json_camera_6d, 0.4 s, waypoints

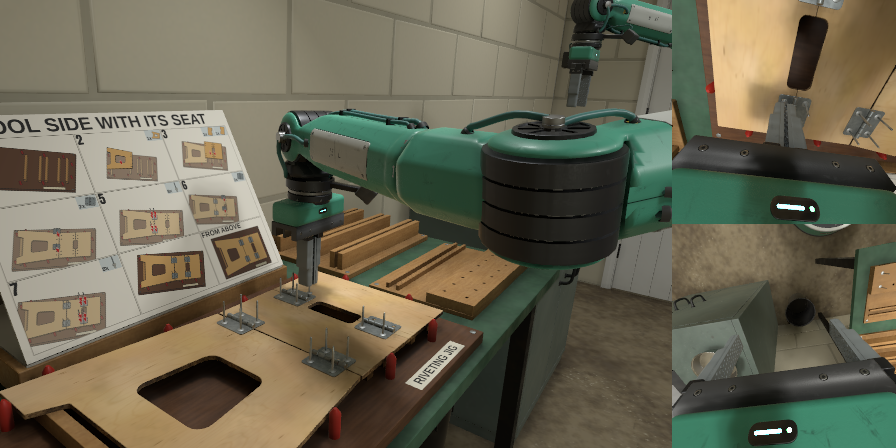R 579 -294 1169, -3 96 27, -59 20 -78, 110. L -42 79 733, -4 96 28, -59 20 -78, 2. Base. Camera 338, 4 -96 -27
{"right": {"position": [0.579, -0.294, 1.169], "rotation": [0.808, 0.187, -0.558, -0.588, 0.202, -0.783], "gripper": 0.110}, "left": {"position": [-0.042, 0.079, 0.733], "rotation": [0.804, 0.195, -0.561, -0.593, 0.204, -0.779], "gripper": 0.002}, "base": [0.000, 0.000, 0.000]}

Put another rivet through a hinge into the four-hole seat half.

{"right": {"position": [0.579, -0.294, 1.169], "rotation": [0.808, 0.187, -0.558, -0.588, 0.202, -0.783], "gripper": 0.110}, "left": {"position": [-0.042, 0.083, 0.734], "rotation": [0.805, 0.193, -0.562, -0.593, 0.206, -0.779], "gripper": 0.017}, "base": [0.000, 0.000, 0.000]}
